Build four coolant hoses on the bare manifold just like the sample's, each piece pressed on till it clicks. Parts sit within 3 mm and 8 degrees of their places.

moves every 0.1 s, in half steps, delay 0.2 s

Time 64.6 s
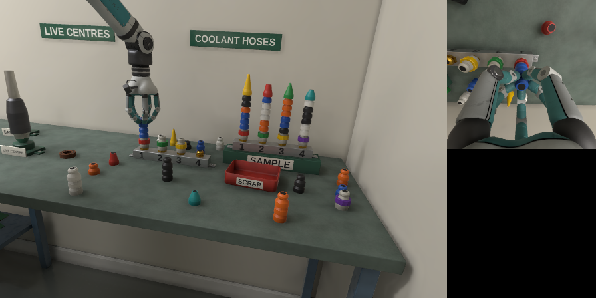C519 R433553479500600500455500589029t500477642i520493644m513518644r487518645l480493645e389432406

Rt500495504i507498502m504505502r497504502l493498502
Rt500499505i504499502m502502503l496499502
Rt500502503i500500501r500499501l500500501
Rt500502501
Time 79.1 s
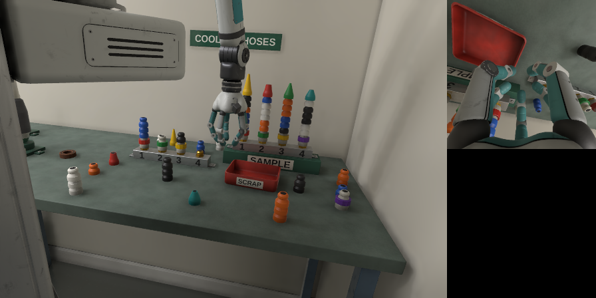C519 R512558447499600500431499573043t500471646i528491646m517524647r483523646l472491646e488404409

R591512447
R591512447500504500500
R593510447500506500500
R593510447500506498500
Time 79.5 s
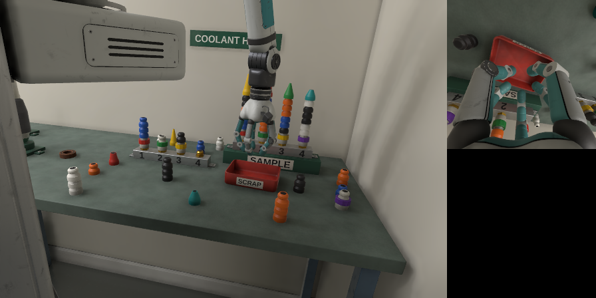C519 R533561436499600501434499575043t500471646i528491646m517524647r483523646l472491646e501408402

R591510447500504498500
R591512447498504498500
R591512449498506498500
R591512449500506500500
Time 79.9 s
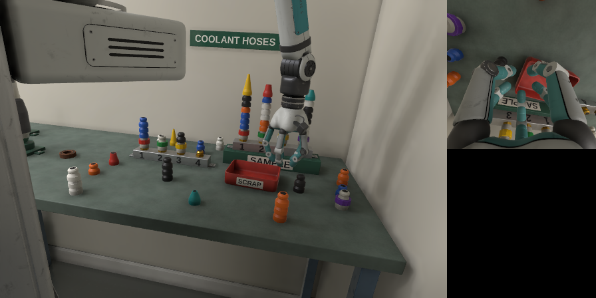C519 R553564425500600500437500577043t500471646i528491646m517524647r483523646l472491646e512413395

R591510447500504500500
R589510447500504498500
R581510454500504498500
R570512460
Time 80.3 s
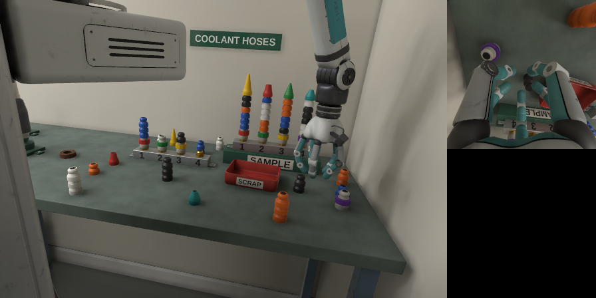C519 R573567414499600500440500580043t500471646i528491646m517524647r483523646l472491646e521421387

R551516470500502498500
R532518480
R515510490
hold
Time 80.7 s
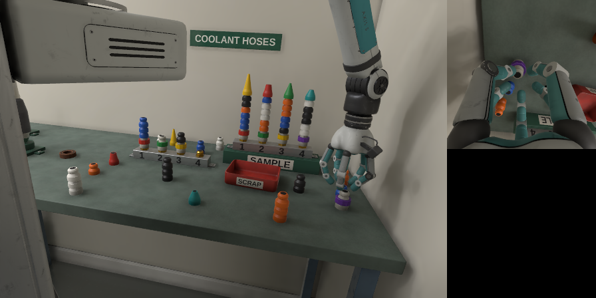C519 R585571407500600500441500581043t500471646i528491646m517524647r483523646l472491646e527428383

R498498500
hold
hold
hold
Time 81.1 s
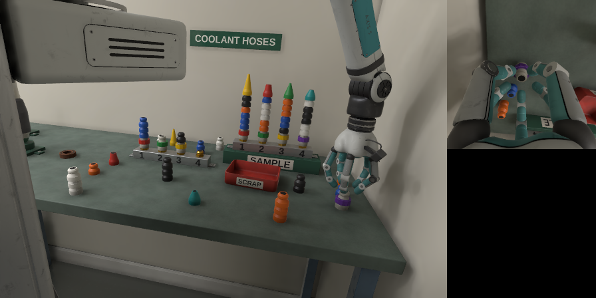C519 R586571407500600500441500581043t500471646i528491646m517524647r483523646l472491646e527428382

hold
R498498500
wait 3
R498522498t500503500i497501500m498497500r502498500l502501500
R498542500t500505500i496501500m497496500r503497500l504502500
R498534498i495501500m497496500r503497500
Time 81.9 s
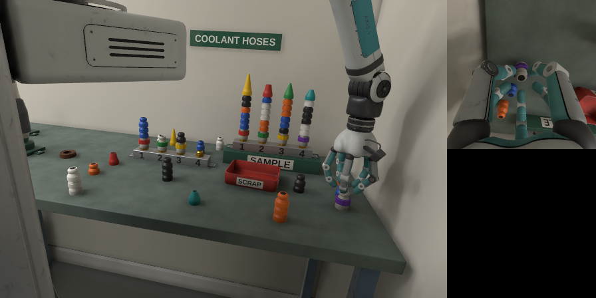C519 R586573407500600500441500581042t500471646i527491646m517523647r483523646l473491646e527430383

Rt500505500i495501500m497495500r503496500l504502500
R498498498t500505500i495502500m497495500r502496500l504501500
Ri495502500m497495500r502496500l504501500
Rt500505500i495502500m496495500r503496500l504501500
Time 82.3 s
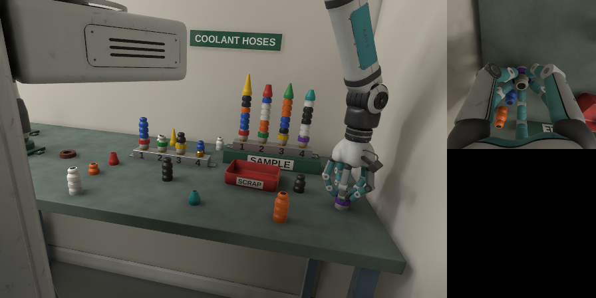C519 R586577407500600500441500581030t500478646i522493647m513518647r486519646l477493646e528433383

Rt500505500i495502500m496495500r503496500l504501500
Rt500505500i495502500m498497499r503496500l504501500
Rt500499500i495502500m499499499r501500500l499500500
Rt500515491i480506487m486481486r512483488l519506488
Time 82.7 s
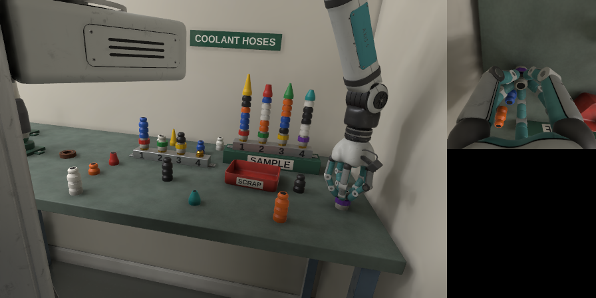C519 R585577407500600500441500581022t500481647i517494647m511515648r488516647l480494647e528433383

Rt500528480i464512469m476468469r523469470l536512471
Rt500537470i455515450m472461451r528461453l546515454
Rt500534473i459514457m473463456r527464457l543514459
R498494498t500528479i464512467m477468466r523468467l537513468
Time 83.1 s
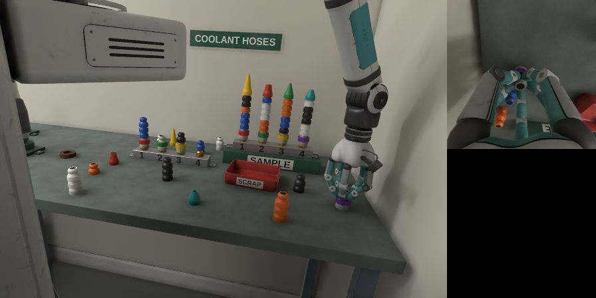C519 R586578407500600500441500581017t500483646i514495646m509512646r490514646l482494645e528434383

R494474501t500525483i468511472m478471471r521470472l534512473
R487456506
R466450520500504500500
R443454533500506502500
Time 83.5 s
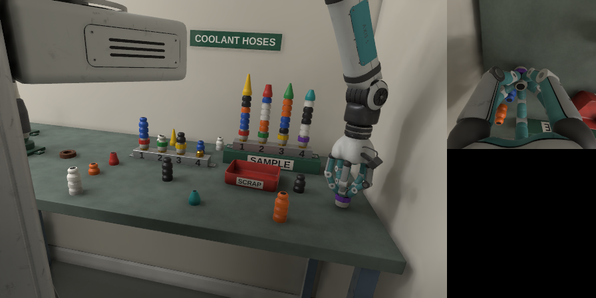C519 R584573408500600500441500581017t500483645i514495646m509512646r490515646l482494646e527429383

R427454545500508500500
R415456550500512500500t500527481i466511470m477469468r522468469l536512470
R407464553500514502500t500526482i468511472m478471470r520470471l534512472
R407474553500514502500m478471471r520470472
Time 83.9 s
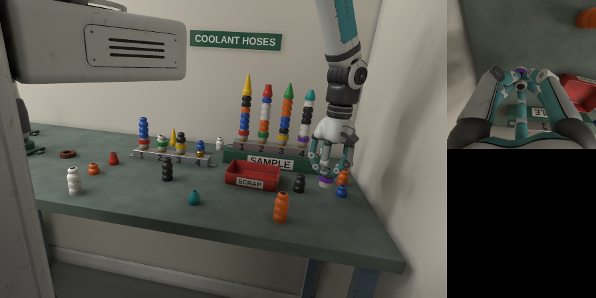C519 R570563417500600500447500585017t500483645i514495646m509512646r490515646l482494645e518417388

R406484555500512500500t500529479i464512467m476468465r523467466l538513467
R404494555500512500500t500528480m476468466r522467467
R404498555500514502500t500525483i468511473m478471471r520470472l534512473
R404498555502514502500t500527481i466511470m477469468r521468469l536513470
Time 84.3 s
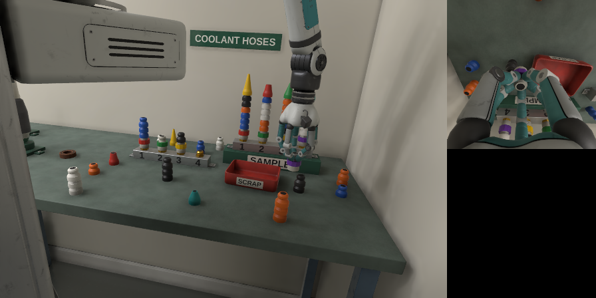C519 R549560429501600500455501589017t500484645i514495646m509512646r490515646l482494645e507410397

R404498555502514502500t500525483i468511473m478471471r520470472l534512473
R406498555500514500500t500529479i464512467m476468465r522467466l538513467
R406500555500514500500t500528480i465512468r522467467
R404500555502514502500t500525483i468511473m478471471r520470472l534512473
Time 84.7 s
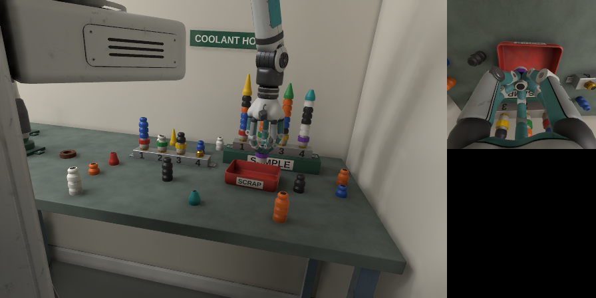C519 R528559442500600500465500594017t500484645i514495646m509512646r490514646l482494645e496407405

R404498553502514502500t500527481i466511470m477469468r521468469l536513470
R406496553500514502500t500530477i463513464m475466462r523465463l539514464
R406498555500514502500t500533474i460514459m473464456r525463457l542515458
R408498555500512500500t500534472i458514456m472463453r526462454l544516455
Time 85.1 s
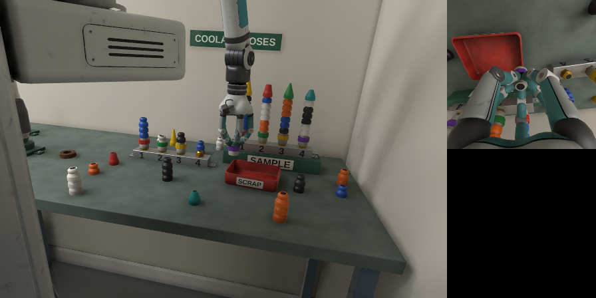C519 R507560455500600500476500597017t500484645i514495646m509512646r490514646l482494645e484406413

R415498548502512500500r526462455
R424502541502510502500t500532475i460513460m473464457r525463459l542515459
R445510529t500529479i463512466m475467463r523465465l539514465
R466518518500502502500t500526482i467511471m477469468r520468470l535513470
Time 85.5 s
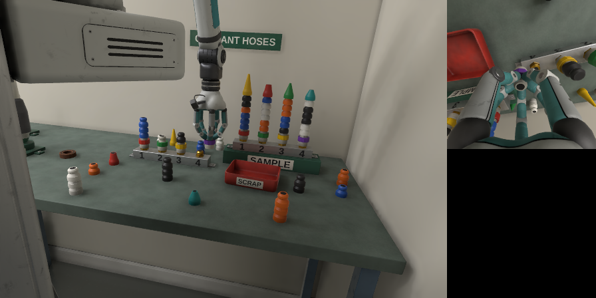C519 R488560466500600500485500599017t500484645i514496645m509512646r490514646l482494645e473408420

R485512508t500525483i468511474m478471471r520469472l534513472
hold
hold
hold
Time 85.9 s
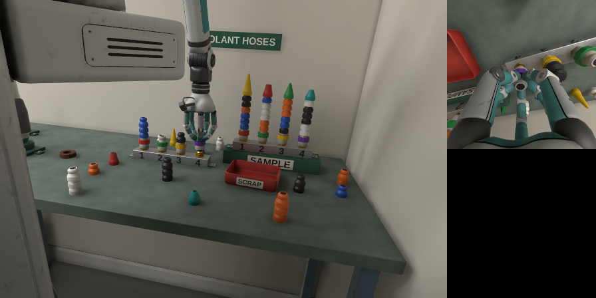C519 R483563469500600500486500599017t500484645i514495646m509512646r490514646l482494645e470410422

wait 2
R502498496
hold
R502498496
hold
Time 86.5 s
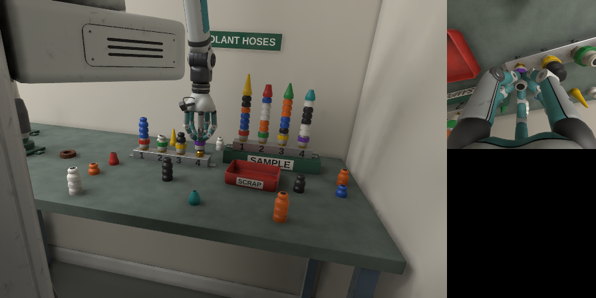C519 R483563469500600500485500599017t500484645i514495646m509512646r490514646l482494645e470410422

hold
R500508498
R500518498
R500520498
R500516496
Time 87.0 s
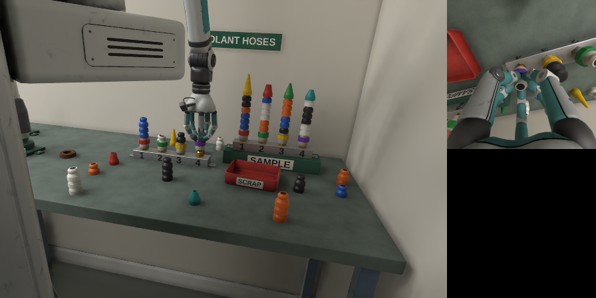C519 R484564469500600500485500599017t500484645i514495646m509512646r490514646l482494645e471412423

R500514496
R500514498i469511474m477470470r519468471l534514472
R500522496t500527481i467511471m476469467r520467468l536514468
R500532496t500530478i463512466m475466462r523464463l539515463
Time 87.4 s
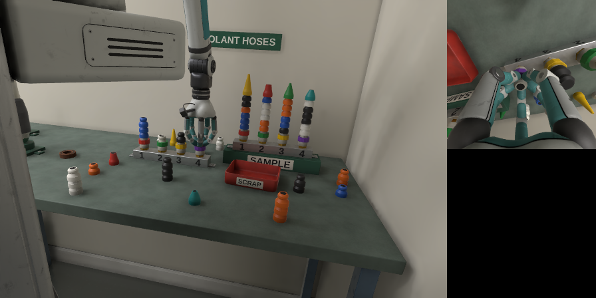C519 R484567469500600500485500599017t500484645i514495646m509512646r490514646l482494645e471414424

R500532496500500500500t500533474i459513457m474464456r526464458l543514459
Rt500535472i458514454m473463453r527463455l544515456
hold
hold
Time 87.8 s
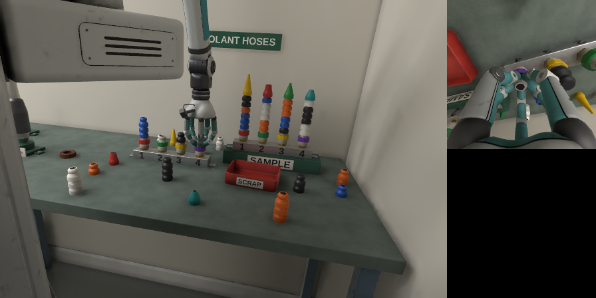C519 R484568469500600501486500599017t500484645i514496645m509512645r490514645l482494645e471415425

R500512496
R500498498
R500494498
hold
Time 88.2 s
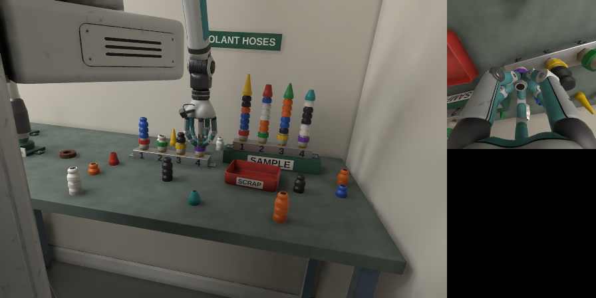C519 R484568469500600500486500599017t500484645i514496645m509512645r490514645l482494645e471414424

hold
Rt500505493i487504488m490486487r509487488l515505488
Rt500487496i509497500m506508500r494508499l491497499
Rt500487496i509497500
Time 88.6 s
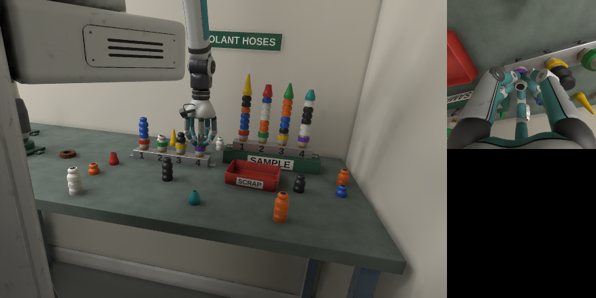C519 R484568469500600500486500599017t500484645i514496645m509512645r490514645l482494645e471414424

R500492496t500487495i510498499m505509499r495508499l490498499
Rt500491502i510498499m506509499r493510500l488497500
Rt500497505i510497501m505508501r496506502l494499502
Rt500501506i506498503m504505503r498503503l498500503
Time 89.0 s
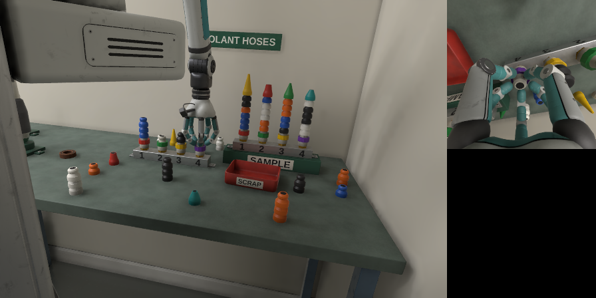C519 R484567469500600500486500599038t500470640i522493644m514519644r485521644l473491644e471414424

Rl502501503
Rr501498501
R500498496t500501501l502500500
Ri499500500
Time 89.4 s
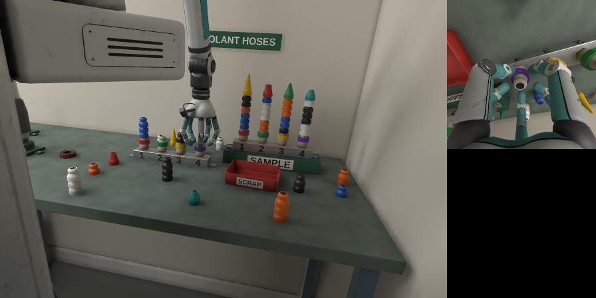C519 R484567469500600500485500599047t500469646i530490646m518526646r481526646l469490647e471414424

hold
R500494498t500501500i499500500m499499500r501499500l502501500
R502476496t500503499i497501499m498497499r502497499l503501499
R507460493t500511495i485505493m491487493r509488493l515505493
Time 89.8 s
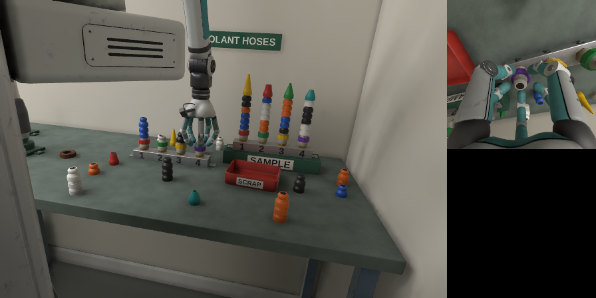C519 R484567469500600500485500599046t500470647i529491646m518525647r482524646l471491647e471413424

R526456485500498500500t500502500i498501500m499498500r501499500l501500500
R551464474500496500500t500505498i492502497m495493497r505494497l508503497
R574482463500490500500t500495503i506498504m503505504r496505504l494498504
R590500457500486500500
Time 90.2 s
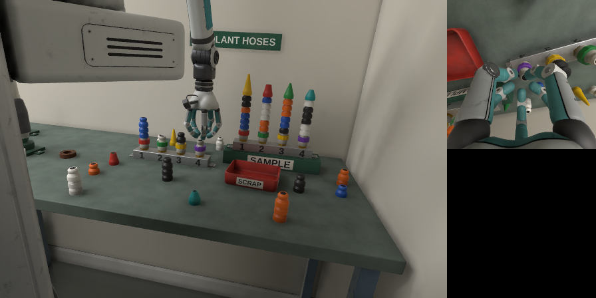C519 R489559466500600500484500599032t500475645i522493644m514519644r486519644l478493644e474407419

R596506459500486500500t500496502
R596508461500484498500m502502501l497499501
R596508463500484498500i501500500
R597508465500484500500
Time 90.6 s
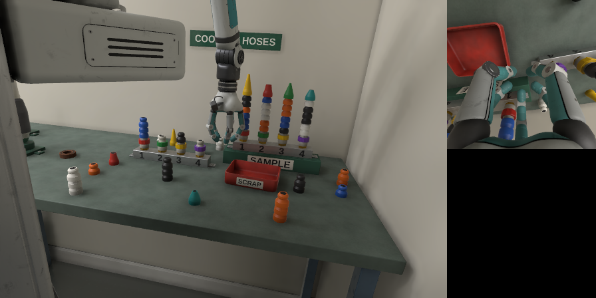C519 R510560458500600500473500596040t500472647i526491647m516522647r484522647l474492647e486408414

R597506467500486500500
R597508469500486498500
R599506470500484498500
R599506472500484498500
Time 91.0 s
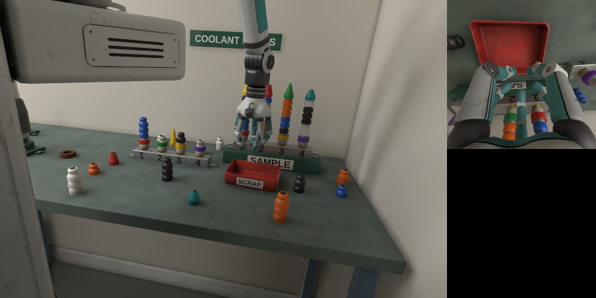C519 R531562451499600500462499593040t500472647i527492647m517523647r484522647l473491647e498412409

R600506476500484498500
R600508478500484500500
R601508482500486500500
R601508484500486498500
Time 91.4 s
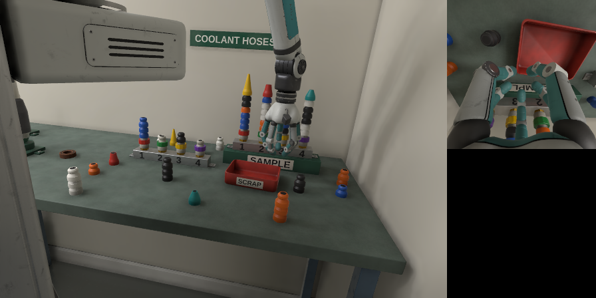C519 R551563446500600500452500588040t500472647i527492647m517523647r484522647l473491647e506417405

R601508486500484498500
R601508488502484498500
R602506490502484498500
R600506492500486500500
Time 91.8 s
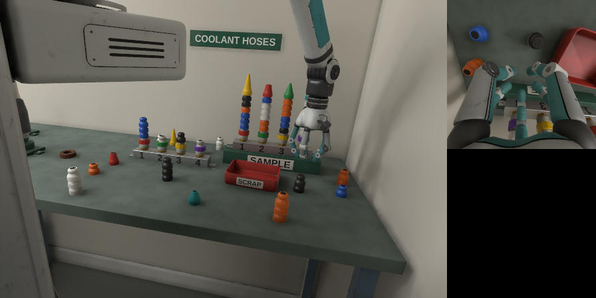C519 R576566443500600500441500581040t500472647i527492647m517523647r484522647l473491647e518431400

R590508496500488500500
R578510497500490498500
R558512497
R536516500502498498500
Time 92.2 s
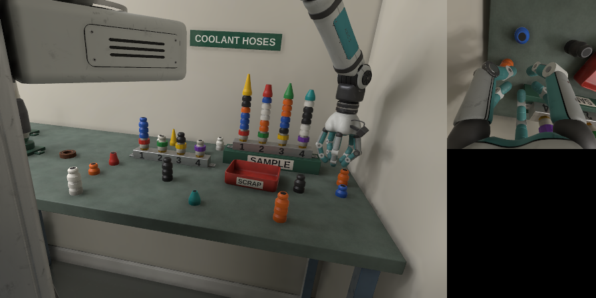C519 R596568442499600500433500575040t500472647i527492647m517523647r484522647l473491647e525448397

R516512500
hold
hold
hold
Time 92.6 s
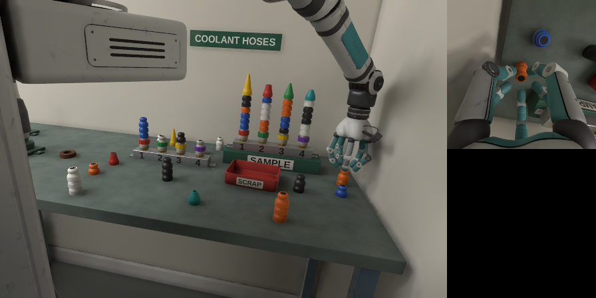C519 R601571442500600500433500574040t500472647i527492647m517523647r483522647l473491647e526456397

hold
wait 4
R498522500t500504500i497501500m497496500r502497500l504501500
R498542498t500505500i495501500m496495500r503496500l506502500
R498534498t500505500r503496500
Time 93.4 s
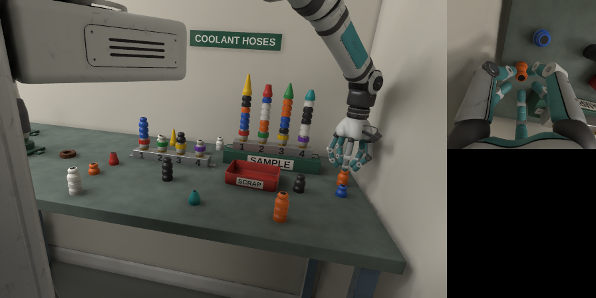C519 R601571443500600501433500574040t500472647i527492647m517523647r484522647l473491647e526458397

R500508498t500505500i495502500m496495500r504495500l506502500
Rt500505500i495502500m496495500r504495500l506502500
Rt500505500i495502500m496495500r504495500l506502500
Rt500505499i495502499m496495499r504495499l506502499
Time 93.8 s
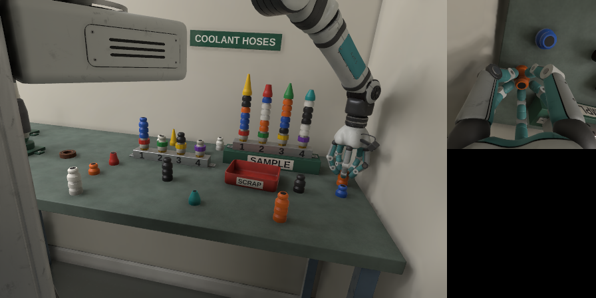C519 R601577443500600500433500574027t500478647i521493647m512517647r487518647l480493647e526462397

Rt500501500i494502500m499499499r501499500l502500499
Rt500508496i489503494m492489493r507490494l513504493
Rt500523486i470509478m480473476r519474477l531510477
Rt500534473i458514458m473462456r527463457l544514457
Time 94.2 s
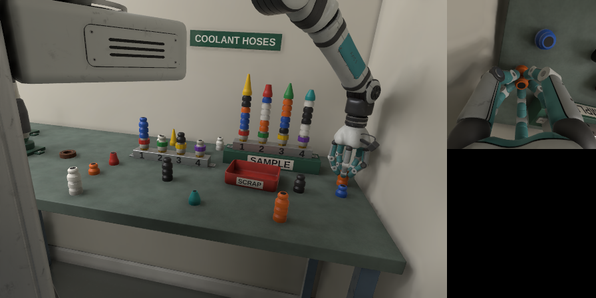C519 R601577443500600500433500574022t500481647i518494648m511515648r489515648l482494648e526462397

Rt500536470i456514453m471461450r528462451l546515450
Rt500535471
Rt500534471
R498494498i456514452l546516450
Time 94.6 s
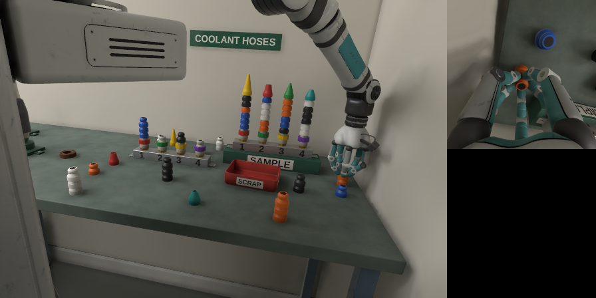C519 R601577443500600500433500574017t500484646i516495646m510514647r490513646l484494647e526462397

R492476499
R482458498
R458456501500502500500
R428466500498504500500
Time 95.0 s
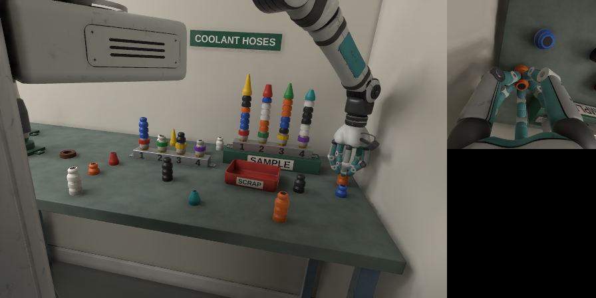C519 R600574443500600500433500574017t500484646i516495646m509514647r490513647l484494647e526455397

R404474503498508500500
R392476506500510500500
R388476507500512502500
R388476507500512502500
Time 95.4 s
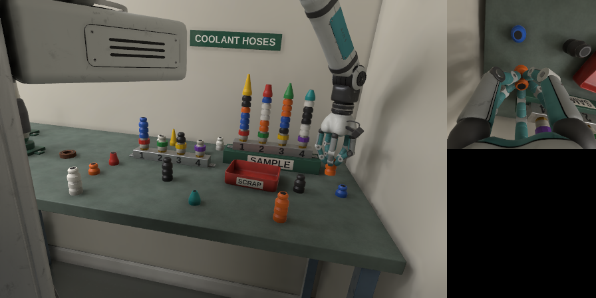C519 R584567443500600500436500577017t500484646i516495646m509514647r490513647l484494647e519434400

R388478509500512502500t500534472m473460451l546517450
R391478511500512502500
R391476513500510502500
R391476515500510500500
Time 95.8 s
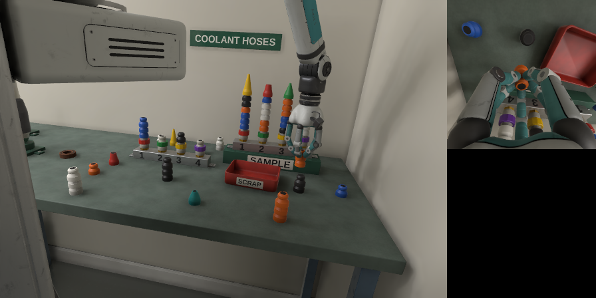C519 R559562446500600500443500582017t500484646i516495646m510514647r490513646l484495647e509419404

R391476517500512500500
R391478519500512502500
R391478519500512502500
R392476521500512502500
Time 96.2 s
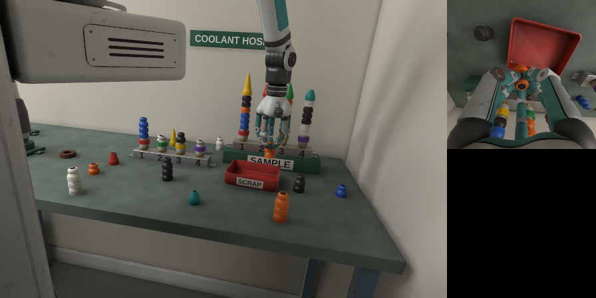C519 R535558450501600500451500587017t500484646i516495646m510514647r490513646l484495647e496409407

R394476522500512502500
R394476524500512502500
R394476524500510502500
R394478526500510502500
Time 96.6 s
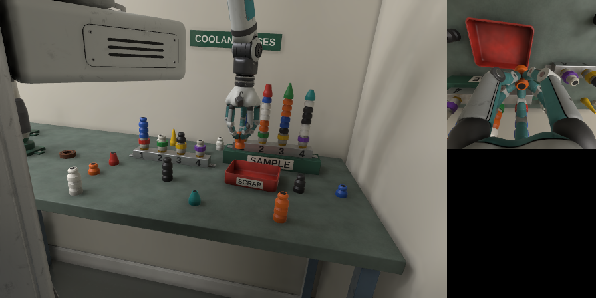C519 R511553455500600500459500591017t500484646i516495646m510514647r490513646l484495647e483402410

R395478528500512500500
R395476530500512500500t500533473i456515451
R395476530500510502500
R397480532500510502500
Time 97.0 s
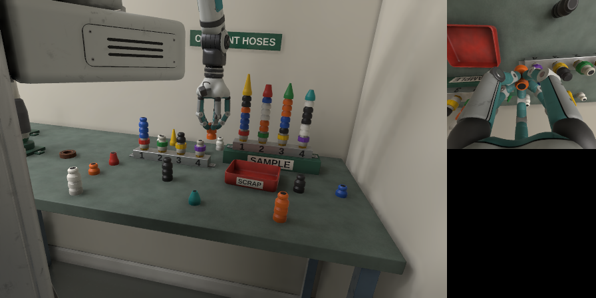C519 R488548462501600500467500594017t500484646i516495646m510514647r490513646l484495647e469398412

R397488536500512502500
R399498536500512502500
R409512533502510502500
R425524529502506502500
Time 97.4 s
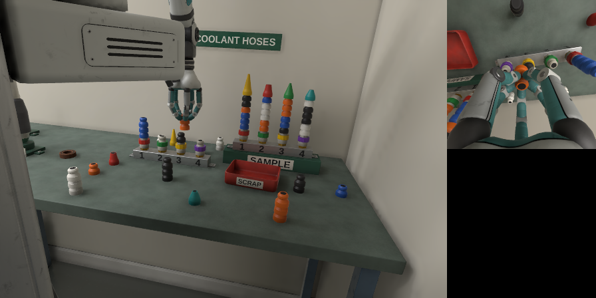C519 R465545470500600500475501597017t500484646i516495646m510514647r490513646l484495647e457398415

R448532518500504502500
R471530509
R488518503
hold
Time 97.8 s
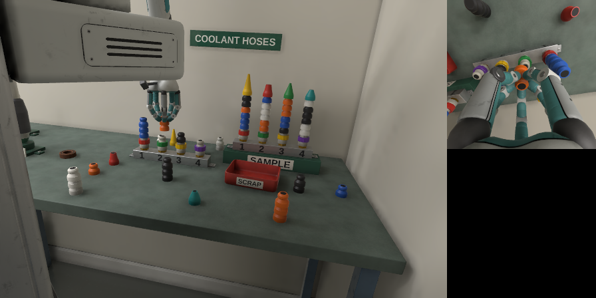C519 R451551476500600500480500598017t500484646i517495646m510514647r490513646l484495647e450404420

R500498496
hold
hold
hold
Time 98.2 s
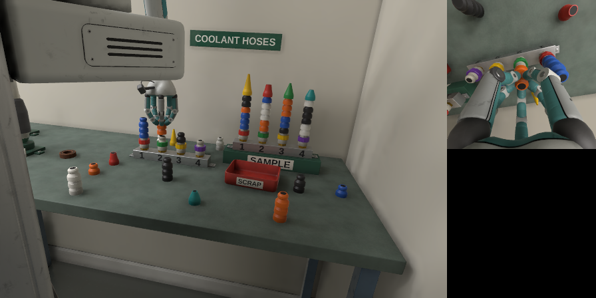C519 R450553476500600500480500598017t500484646i517495646m510514647r490513646l484495647e450404421

hold
R502496496
hold
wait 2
R500508498
